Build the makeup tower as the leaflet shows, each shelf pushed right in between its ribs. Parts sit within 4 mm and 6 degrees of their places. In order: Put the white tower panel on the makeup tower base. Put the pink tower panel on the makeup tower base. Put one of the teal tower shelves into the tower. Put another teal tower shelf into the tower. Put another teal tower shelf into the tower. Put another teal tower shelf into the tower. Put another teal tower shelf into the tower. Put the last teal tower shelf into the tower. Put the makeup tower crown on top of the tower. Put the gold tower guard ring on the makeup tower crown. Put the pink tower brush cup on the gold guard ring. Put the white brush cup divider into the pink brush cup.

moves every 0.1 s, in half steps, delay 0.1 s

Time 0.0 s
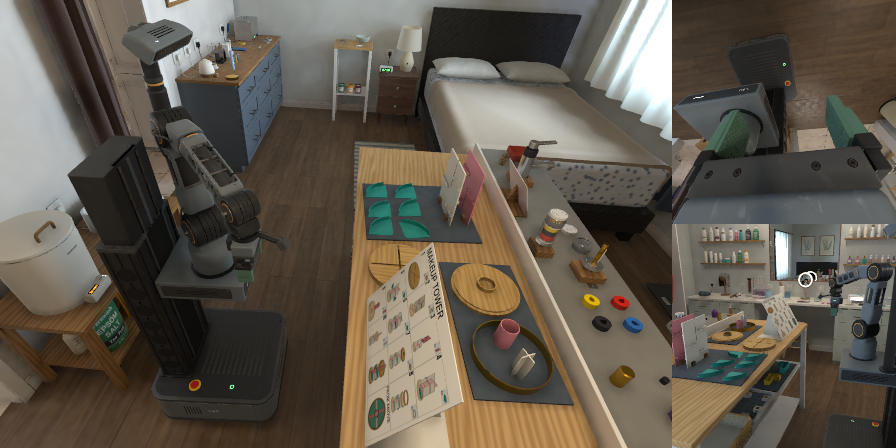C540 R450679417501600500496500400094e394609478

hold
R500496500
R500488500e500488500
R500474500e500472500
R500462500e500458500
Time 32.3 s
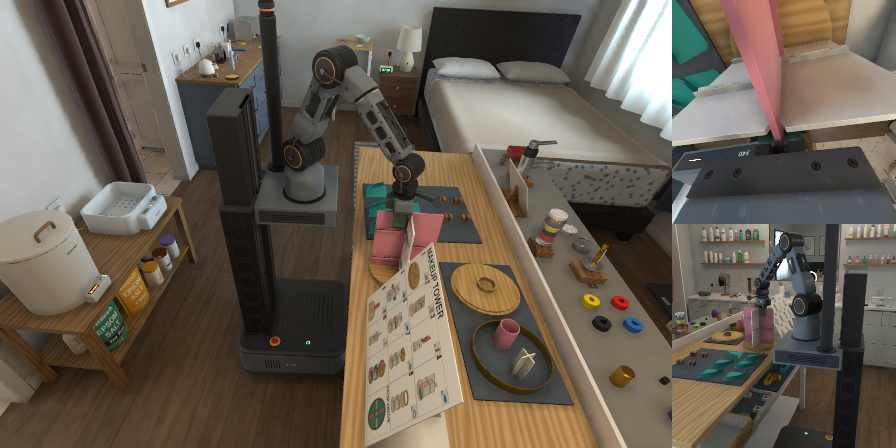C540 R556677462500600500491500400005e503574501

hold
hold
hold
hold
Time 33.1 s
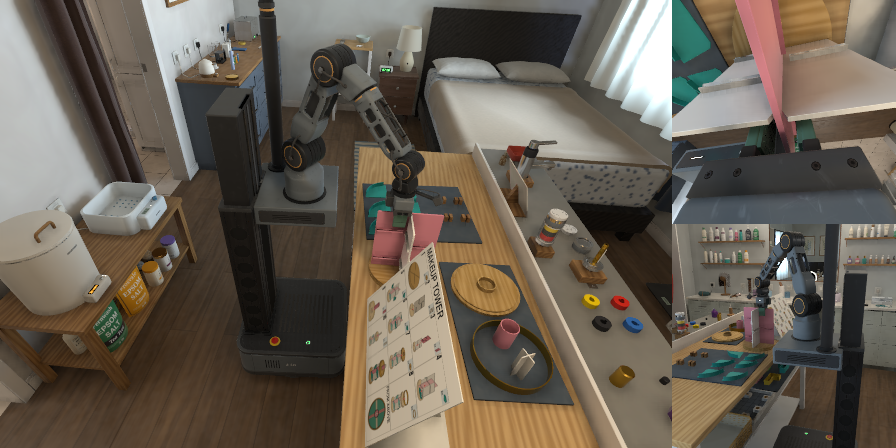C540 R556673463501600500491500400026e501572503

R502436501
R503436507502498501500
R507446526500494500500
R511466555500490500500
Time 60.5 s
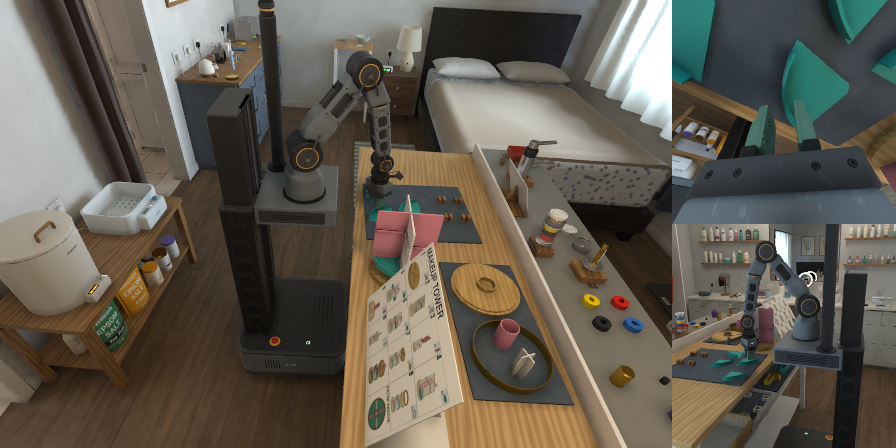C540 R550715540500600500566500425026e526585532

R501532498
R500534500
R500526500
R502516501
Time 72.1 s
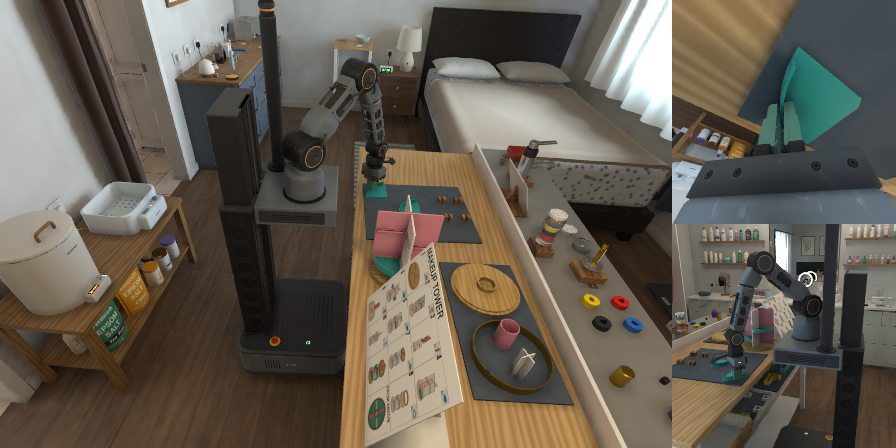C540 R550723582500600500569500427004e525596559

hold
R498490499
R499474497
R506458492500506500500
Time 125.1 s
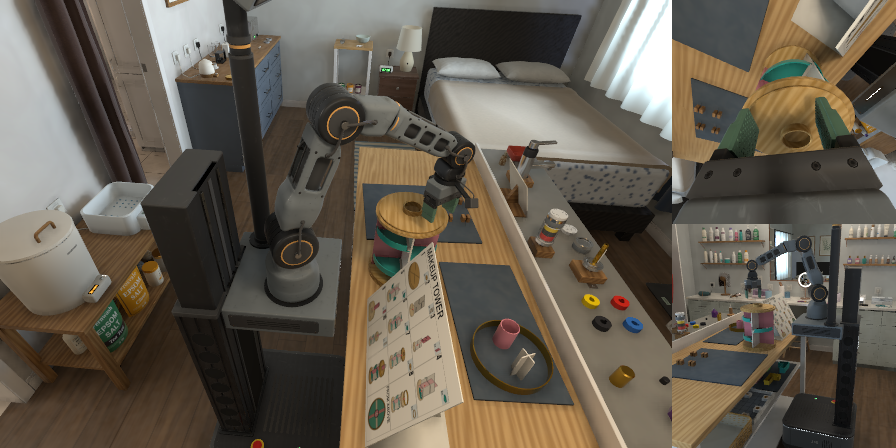C540 R580653441500600501414501448071e506573417

R554546418500522500500
R545558422500522500500
R535570422498522499500
R527574422498522499500
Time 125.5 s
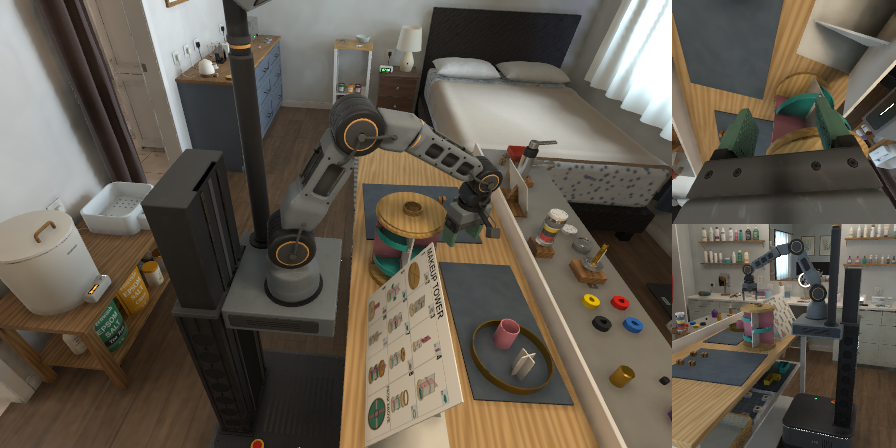C540 R591663424500600501407500463071e516578413

R520576422500522500500
R517576423500522500500
R516576422498520499500
R516576422498520499500
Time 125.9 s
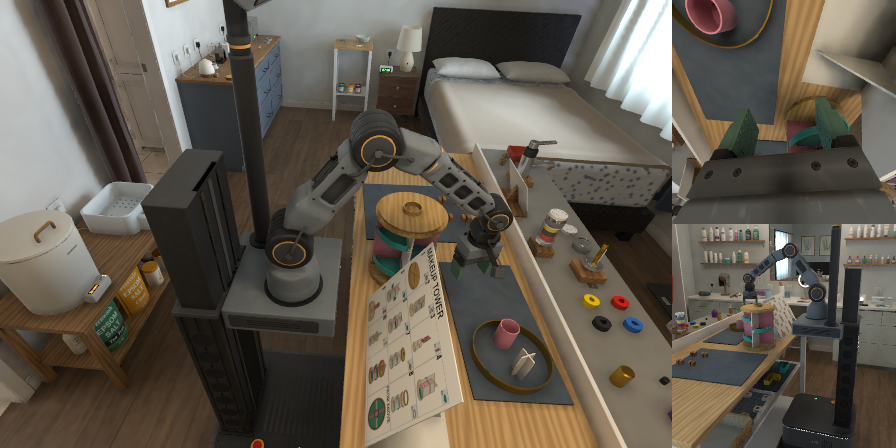C540 R596679408500600501403500478071e526584407

R515576423500522500500
R515576423500522500500
R515576423500520500500
R515578431498518499500
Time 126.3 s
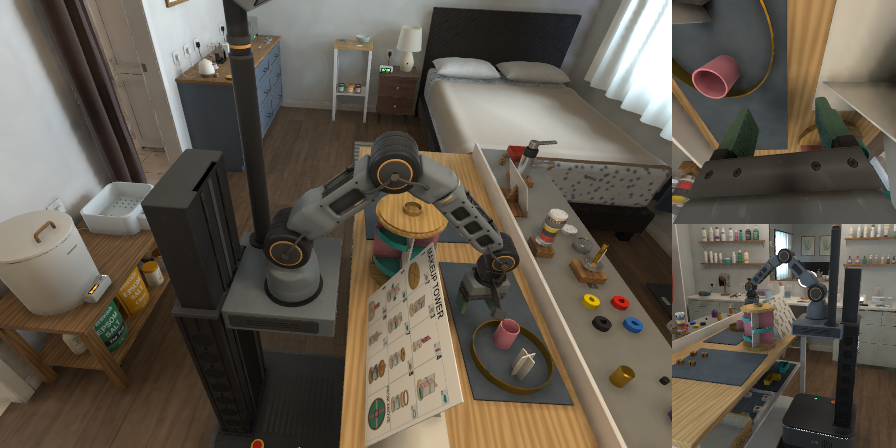C540 R599695391499600501400500493071e535593399

R513580441498516499500
R508574459498512499500
R504556479
R502534494
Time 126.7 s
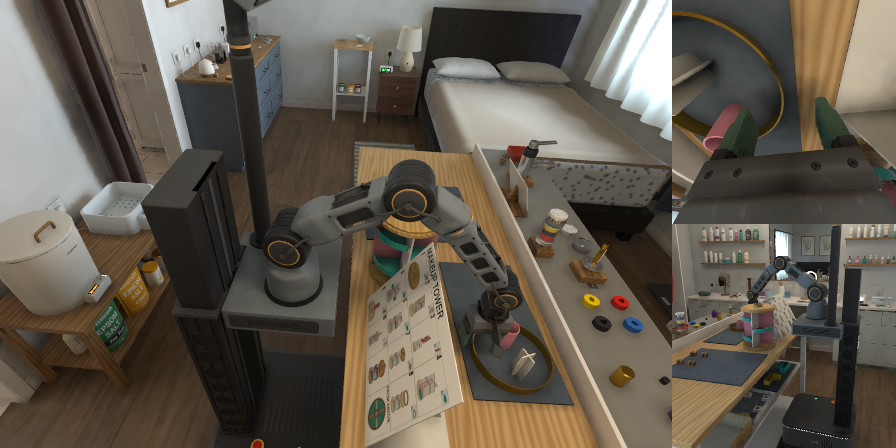C540 R602710381500600500400500503071e542603394

R500518500
hold
hold
hold
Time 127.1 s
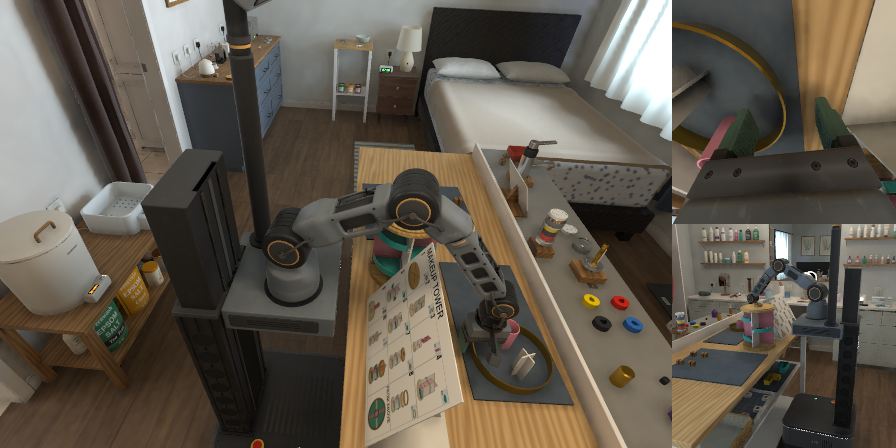C540 R602714380500600500400500503071e543605393

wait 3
R501512498502500501460
R501524498503500499460
R499534497501500498460
R500534500500500500461
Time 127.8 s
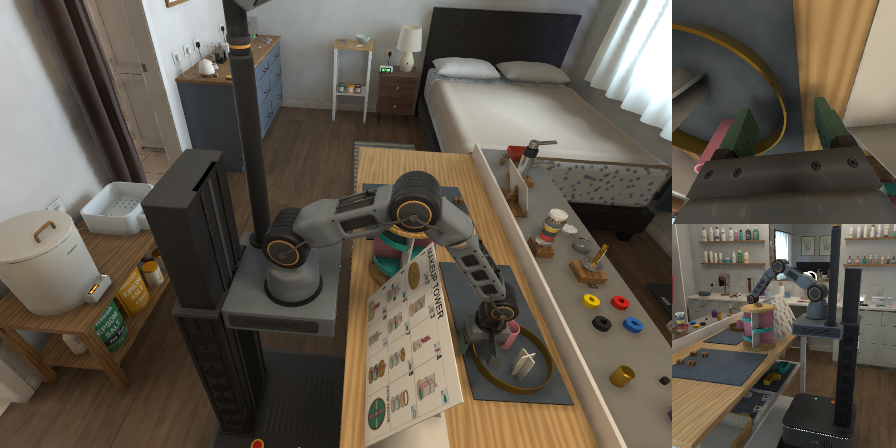C540 R602717380500600501400500503061e544607393

R500528500
R500518500500500500500
R500508500
hold
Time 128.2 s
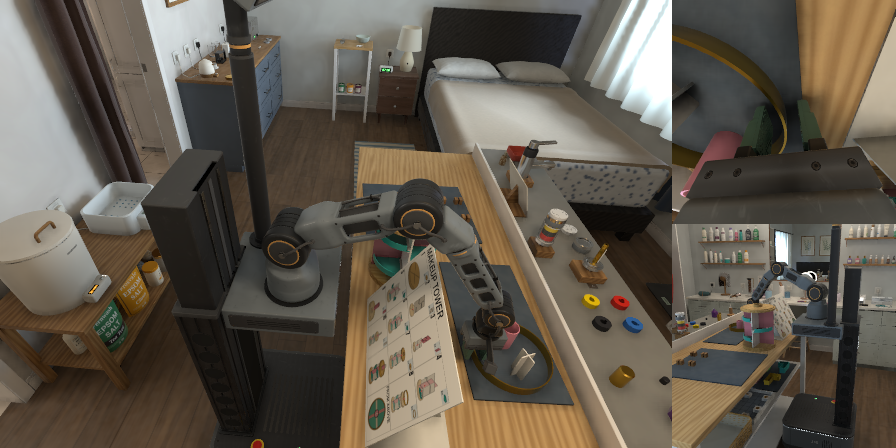C540 R602722380500600501400500503026e546610392

hold
hold
hold
hold
R500500500500500500474
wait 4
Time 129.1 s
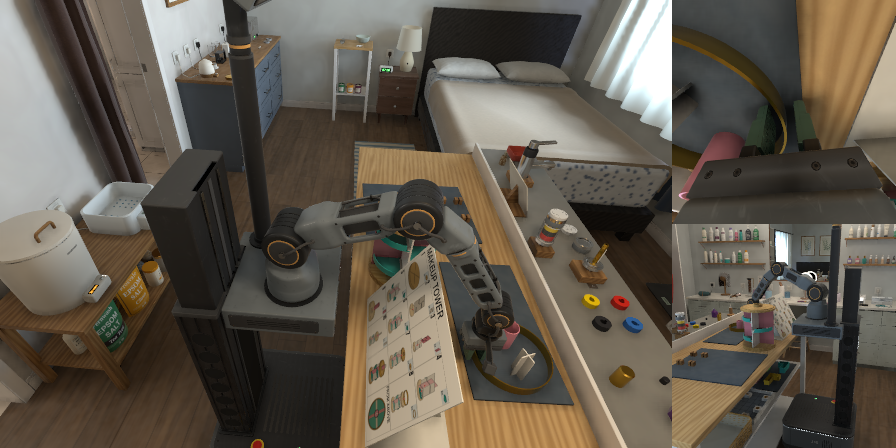C540 R602722380500600501400500503022e546610392

hold
hold
hold
R500490500
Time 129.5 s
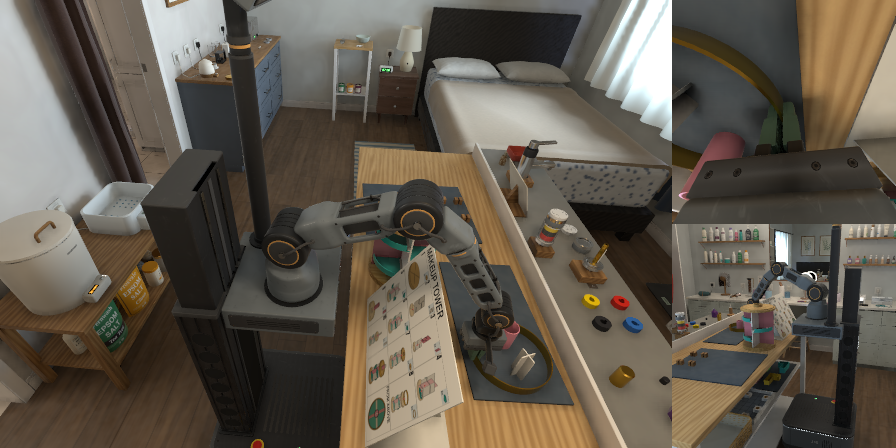C540 R602722380500600501400500503004e546610392

R500472500
R501446498
R501424498
R501412498
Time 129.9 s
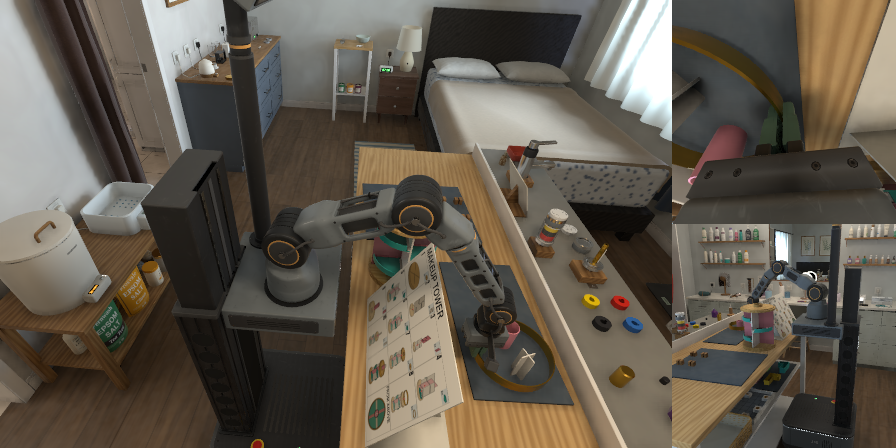C540 R602715380500600501400500503004e542604393

R500410500
R494408506500496500500
R485404516500492500500
R475404531498484499500
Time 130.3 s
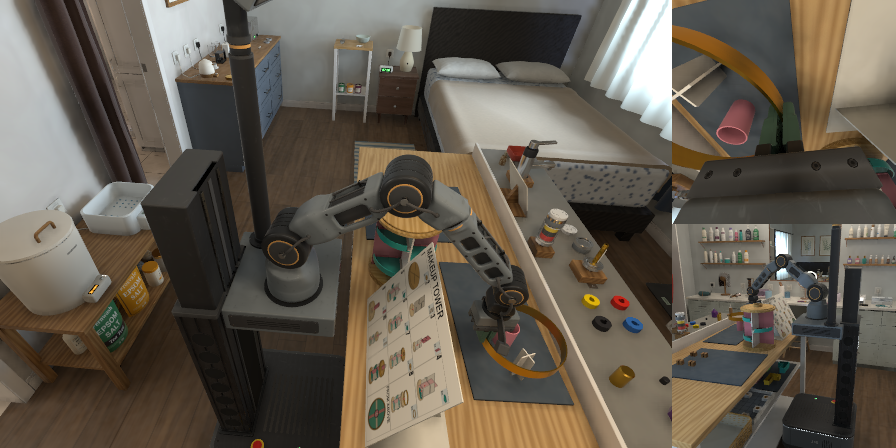C540 R601696381500600501400500501004e534593396

R464408543500478500500
R457412551500474500500
R456414552501474498500
R456416555501474498500
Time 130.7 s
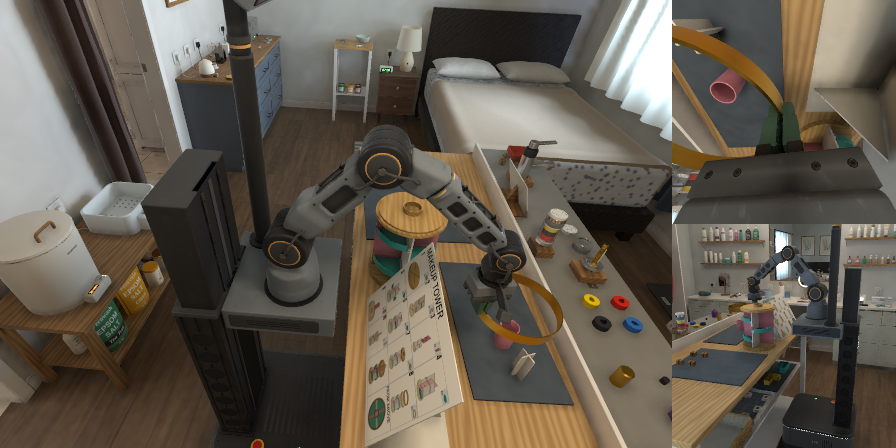C540 R593677390500600500401500485004e521581402

R455418557500472500500
R454418558500472500500
R451420559500472500500
R446430563502470501500
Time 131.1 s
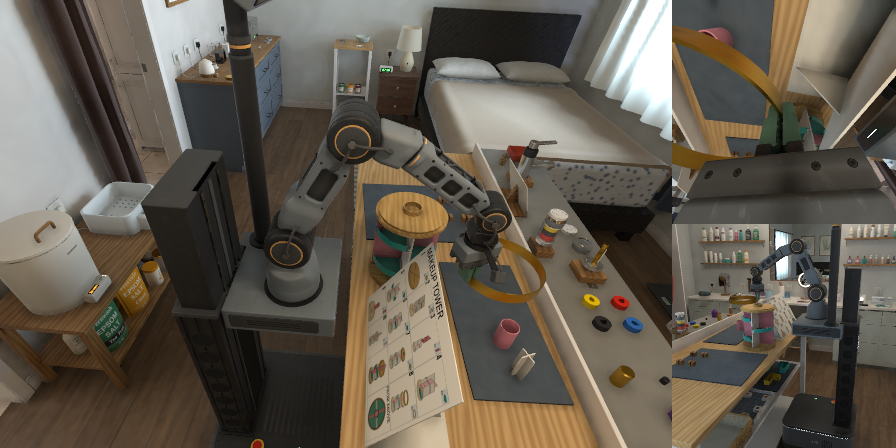C540 R584660401501600500406501466004e505573407

R442444570502468501500
R436460575500466500500
R432474582500464500500
R429486585502464501500
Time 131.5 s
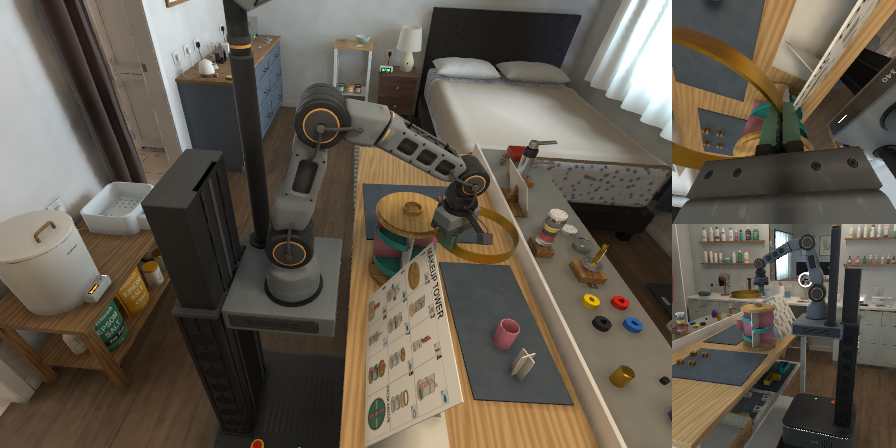C540 R573650414500600500415500448004e494569410

R429494585502462501500
R432500582503464499500
R434502578503466499500
R445512565502472501500
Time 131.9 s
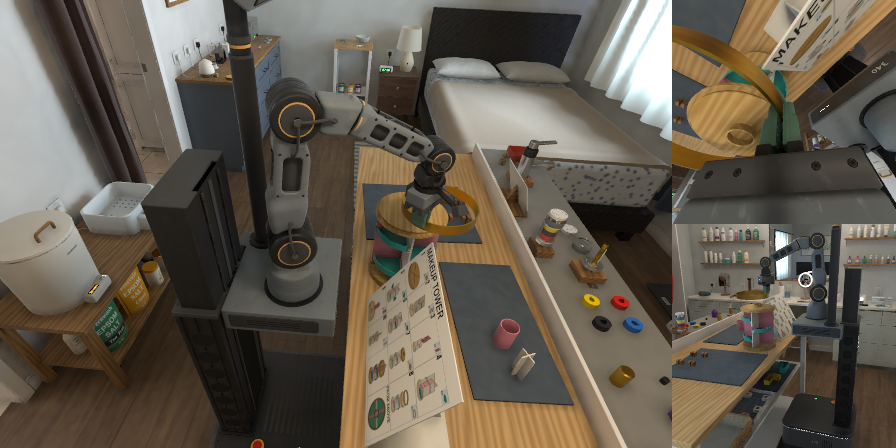C540 R558648431500600500432500427004e481568410

R463530545502482501500
R482544524502490501500
R493544510
R499530502
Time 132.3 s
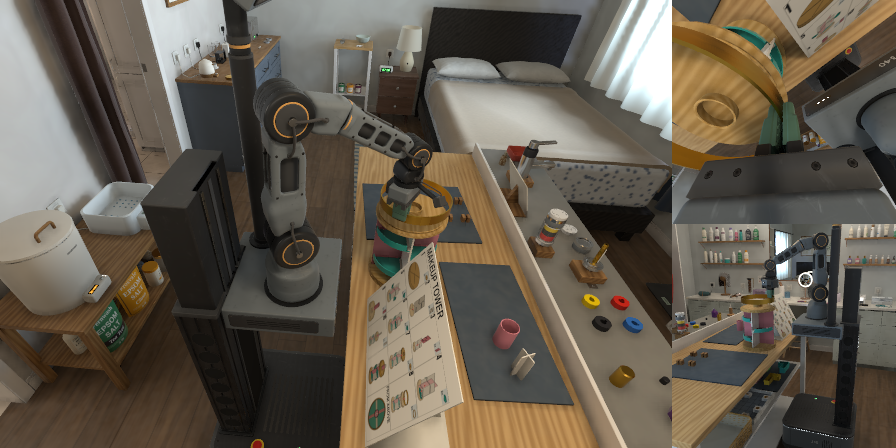C540 R549655440499600500443500418004e480568410

R500516500501500498500
hold
hold
R502500501
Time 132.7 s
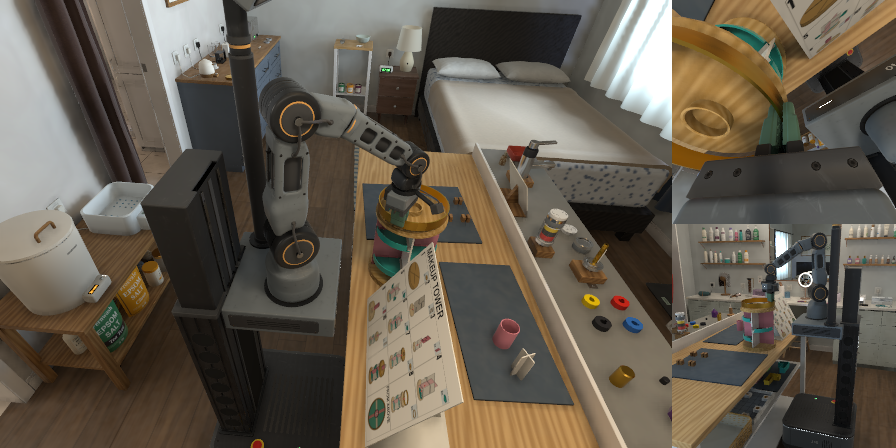C540 R549658440500600501443500418004e481568410

hold
hold
hold
R501500503
R501502503
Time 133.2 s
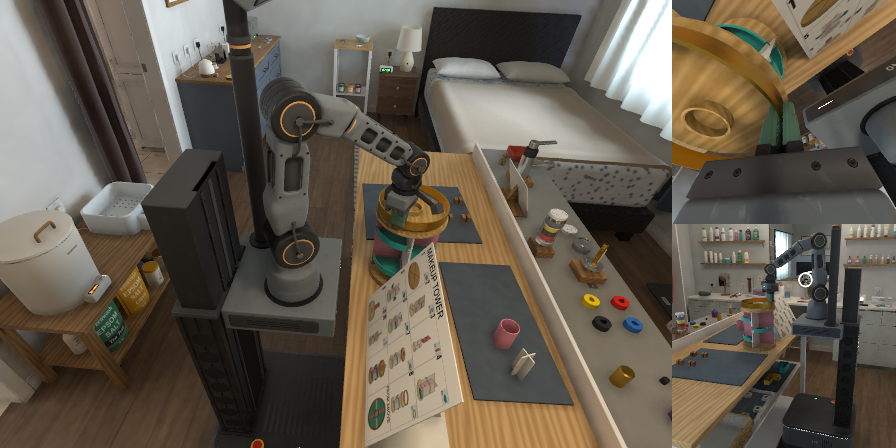C540 R549658441500600501443500418004e481568410

R501506503
R502506501
R500510500
R500512500
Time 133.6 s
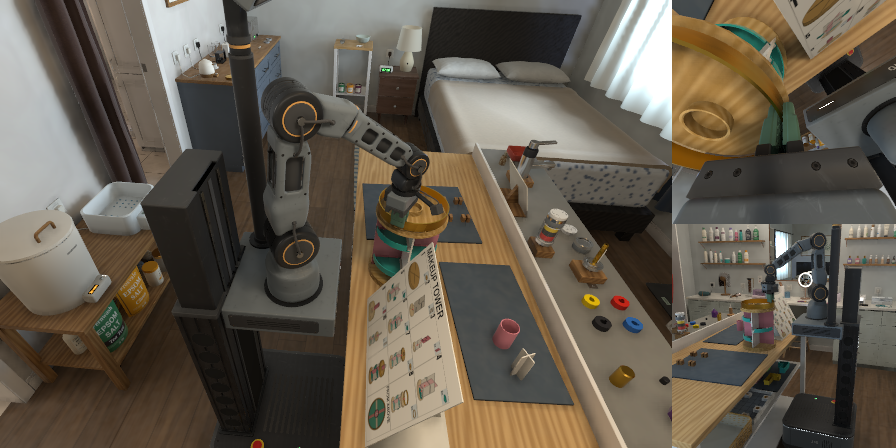C540 R549659441500600501443500418004e482568411

R500512500
R500508500
R500504500
hold
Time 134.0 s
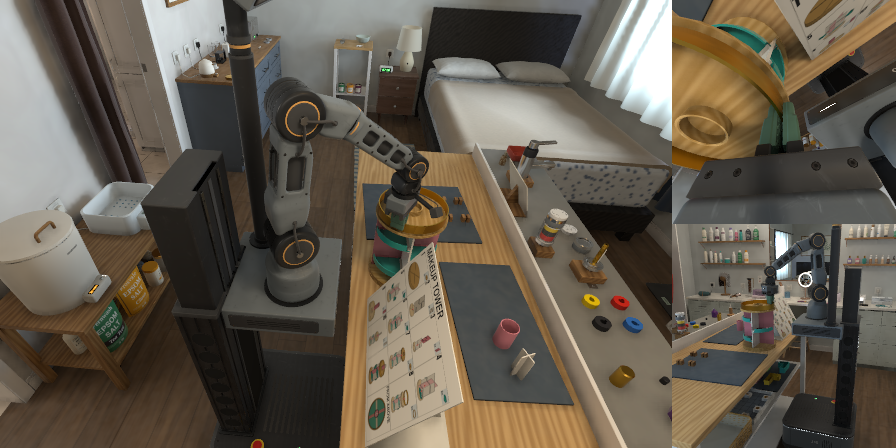C540 R549661441500600501443501418004e483568411

hold
R500500500500500500540
R500500500500500500540
R500500500500500500540
R500500500500500500540
R500500500500500500540
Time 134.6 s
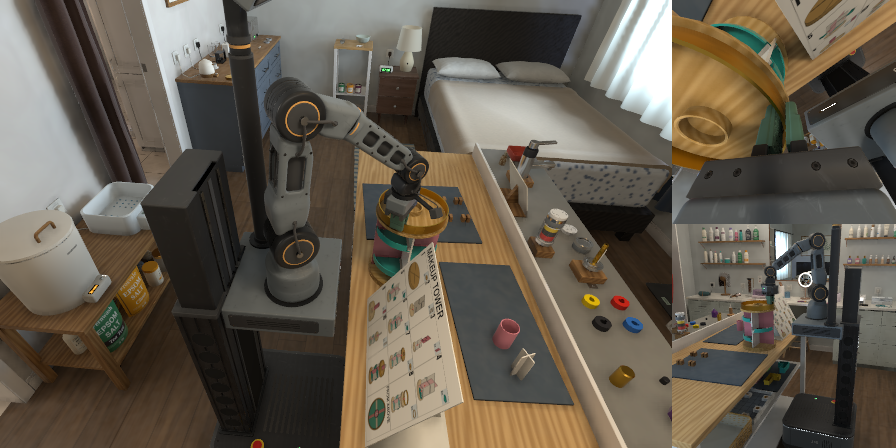C540 R549662441500600501443501418018e483568411

R500500500498500499540
R500500500500500500540
R498500499500500500536
hold
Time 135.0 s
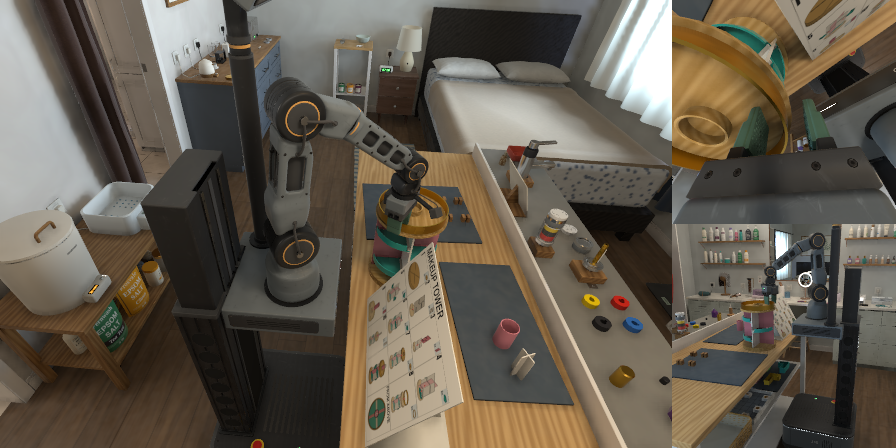C540 R549662441500600501443501418049e483568411

R500500500
hold
hold
hold
hold
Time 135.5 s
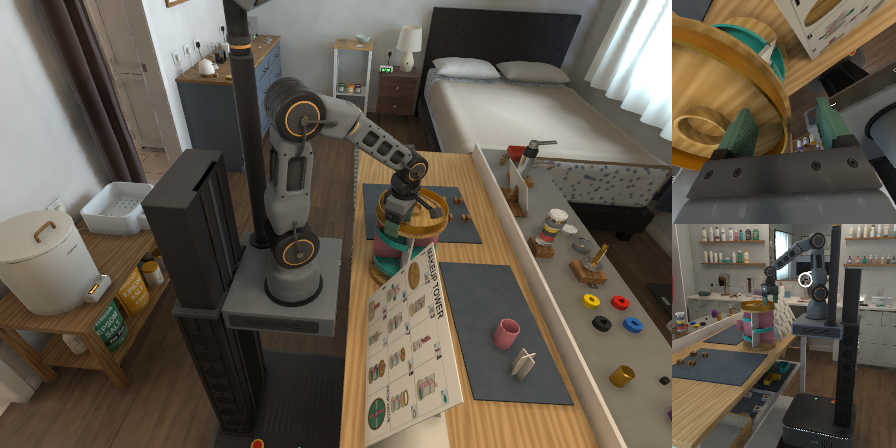C540 R549662441500600501443501418072e483568411

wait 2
R500488500
R500470500
R504454498
R510446492
R531458482
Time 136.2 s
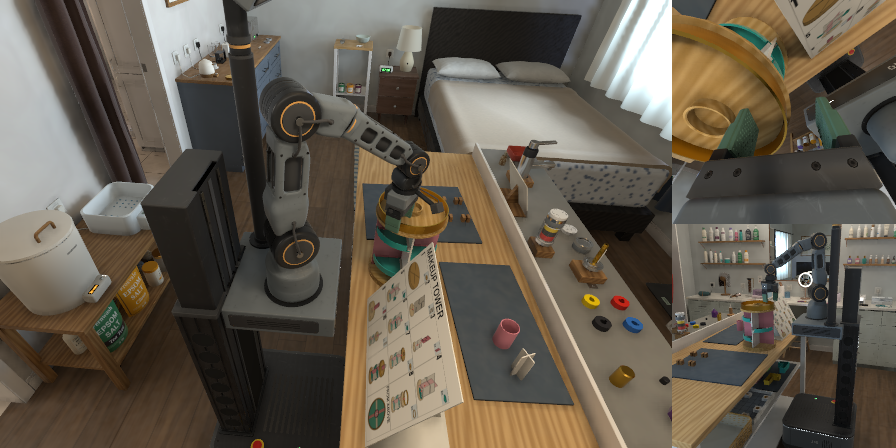C540 R549656441500600501443501418072e480568410

R557480468500498500500
R580498455
R593504446500496500500
R598510443
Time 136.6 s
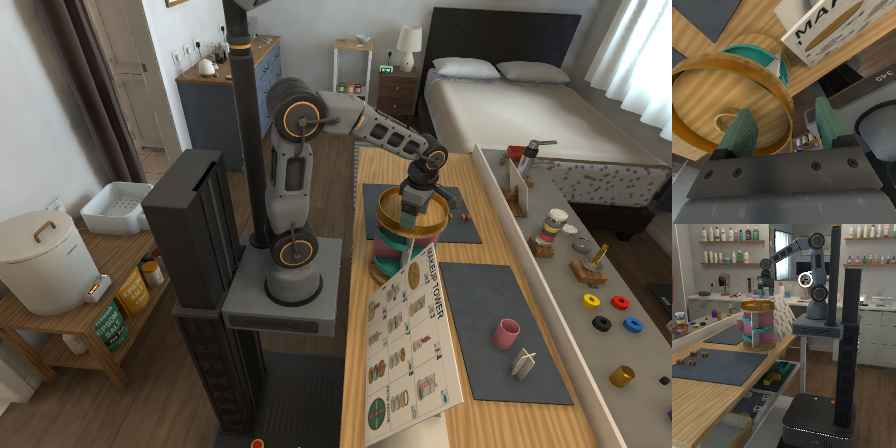C540 R560651435500600501444501417072e485568411

R599518441498496499500
R597530440
R592540441
R586552442500498500500
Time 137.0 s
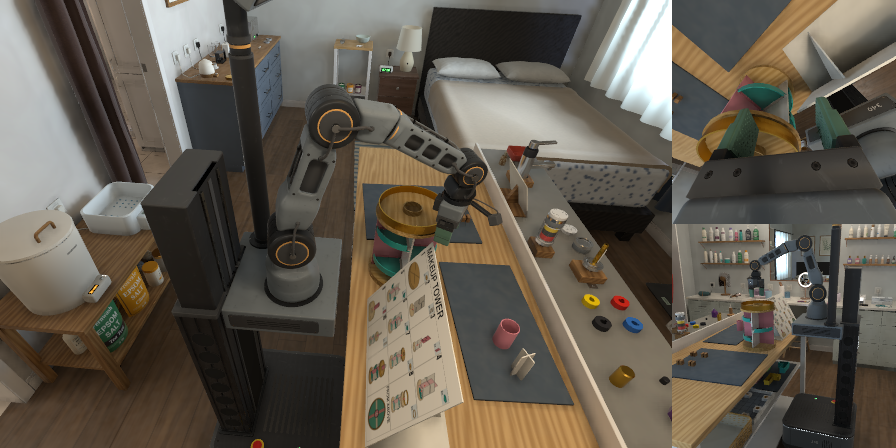C540 R582655422500600501446501416072e507573412

R582562444
R580568445
R577572445
R574574446
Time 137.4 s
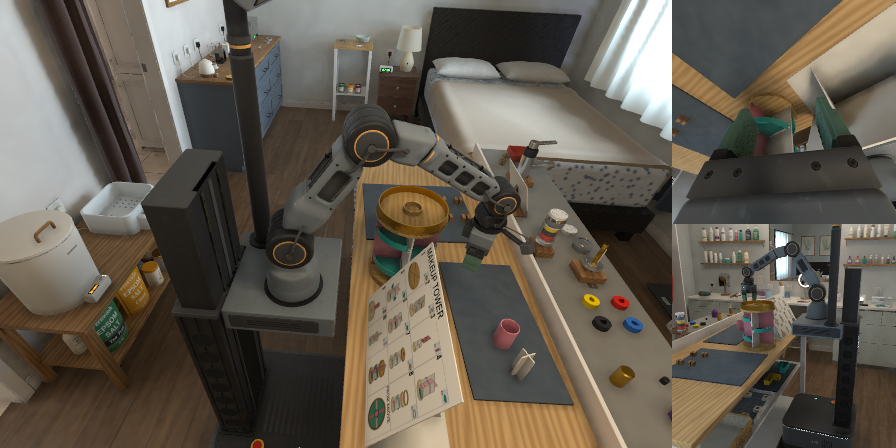C540 R600668411499600501447501415072e525583408

R574574446
R574574446
R574574446
R569578450
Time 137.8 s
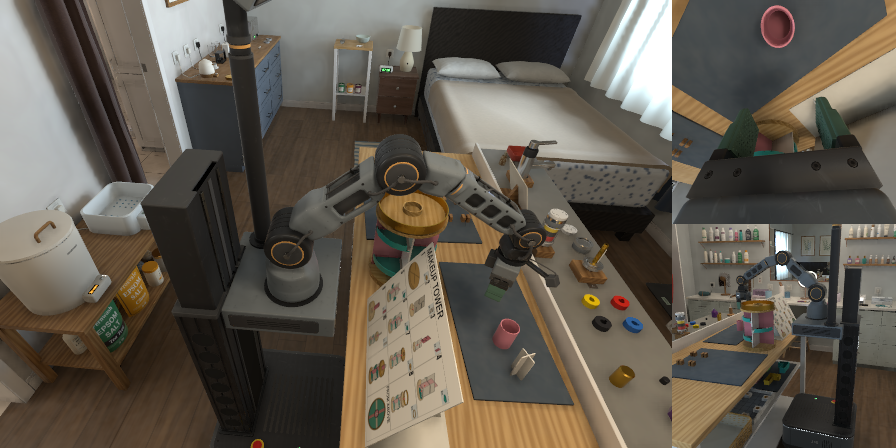C540 R615683400499600501447501415072e541599403

R560582456
R543574468
R523560484
R509540497
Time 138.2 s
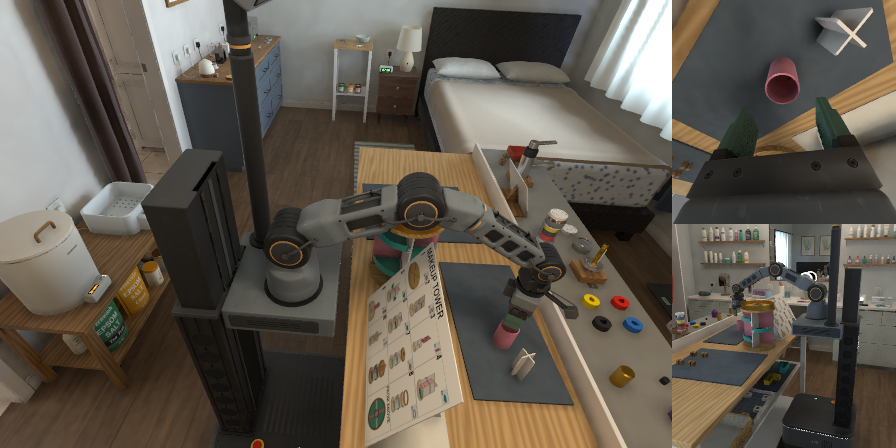C540 R625696392499600501447501415072e548613400

R502520501
R500508500
hold
hold
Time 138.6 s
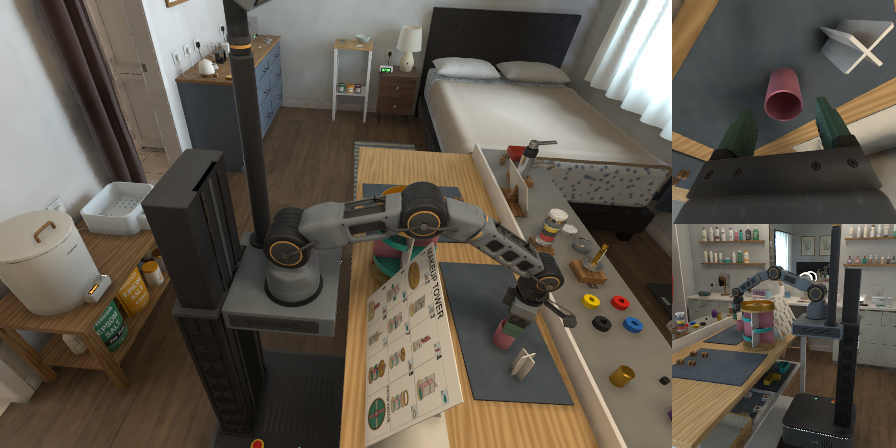C540 R626702392500600501447501415072e550616400

hold
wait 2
R502514501500498500500
R502530501
R501544503
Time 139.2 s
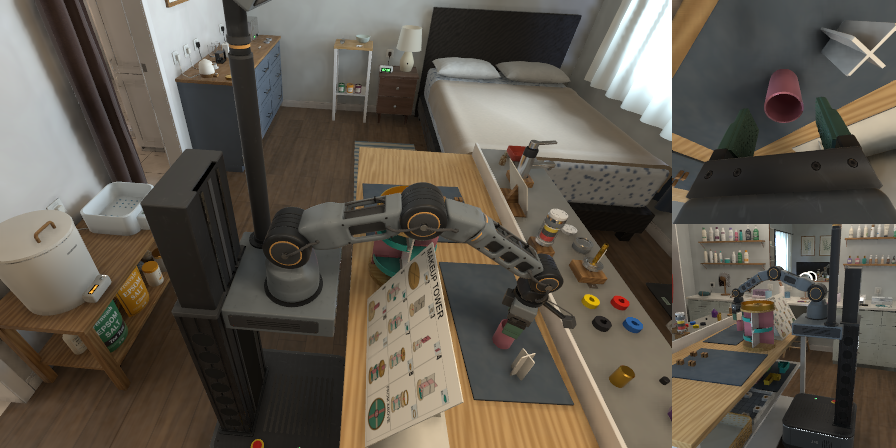C540 R627705392500600501448501415072e551618400

R499546502
R500538500
R500524500
R500510500
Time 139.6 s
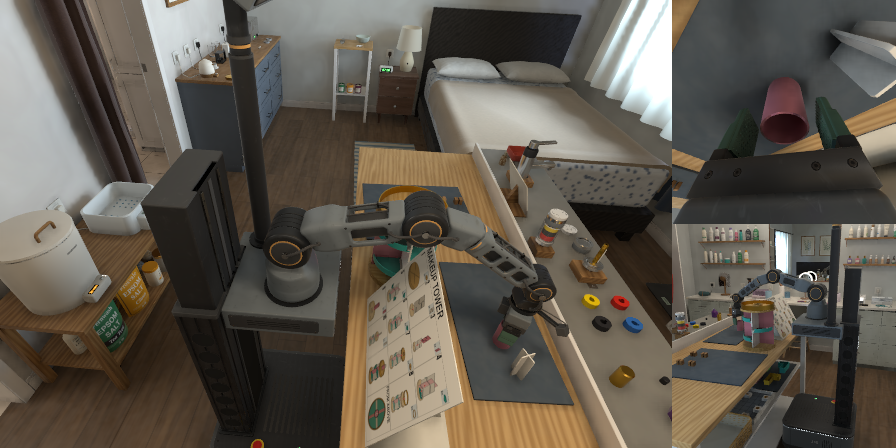C540 R627712392500600501448501415072e552623399

hold
hold
hold
R500500500500500500471
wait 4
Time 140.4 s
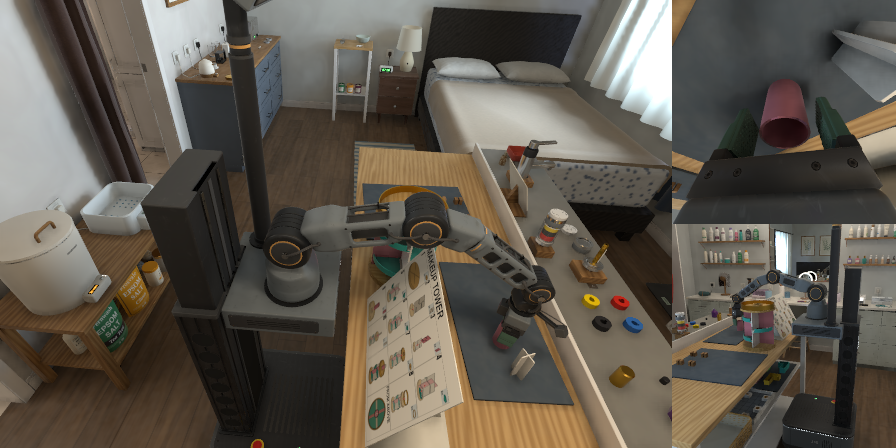C540 R627713392500600501448501415069e552623399

hold
hold
hold
R500490500
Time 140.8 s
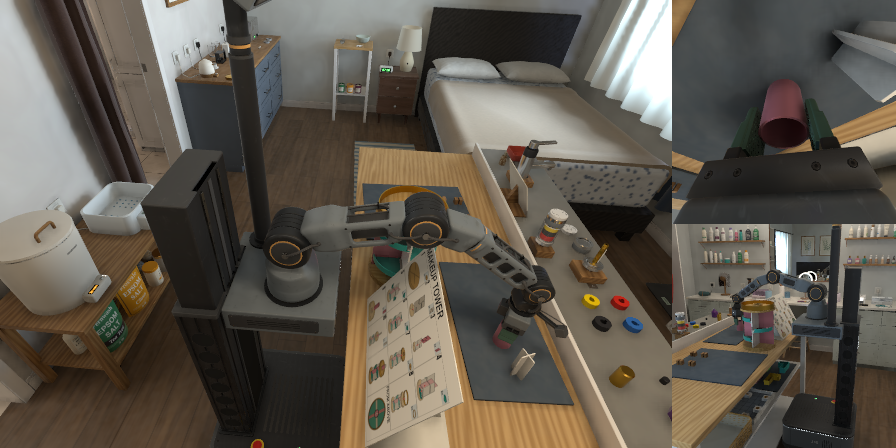C540 R627713392500600501448501415049e552623399

R500472500500500500493
R497448501500500500504
R493430507
R481418521
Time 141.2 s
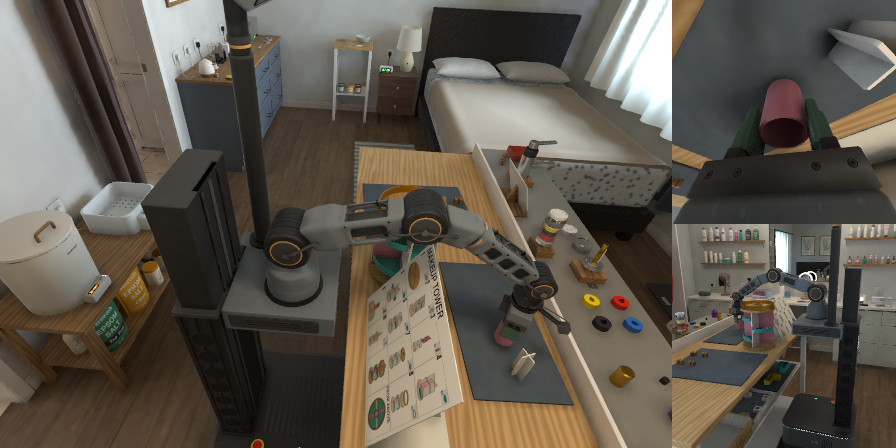C540 R626706392500600501448501415049e550617400

R465412539
R452410550
R448410554500502500500
R445412557
